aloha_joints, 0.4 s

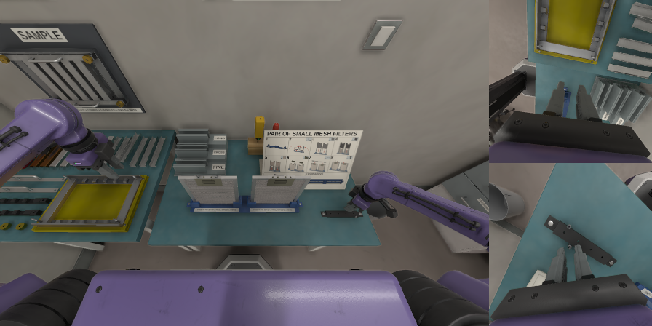R joints 122 89 26 108 -82 -69 -4, 375 -458 763, 0 0 -100, -70 71 0, 19. L joints 127 91 63 117 -43 -124 -20, 402 415 1011, 0 0 -100, 100 0 0, 26. Torso joints 746. Base. Head 0 55. Camera 122 0 1451, 57 0 -82, 0 -100 0
[2.219, 1.593, 1.100, 2.051, -0.751, -2.156, -0.352, 0.27, 2.123, 1.548, 0.450, 1.884, -1.422, -1.210, -0.067, 0.20, 0.746, 0.000, 0.000, 0.000, 0.001, 0.959]

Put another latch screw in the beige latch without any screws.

[2.219, 1.594, 1.100, 2.052, -0.751, -2.157, -0.351, 0.27, 2.059, 1.456, 0.418, 1.838, -1.427, -1.071, -0.093, 0.20, 0.746, 0.000, 0.000, 0.000, 0.000, 0.959]
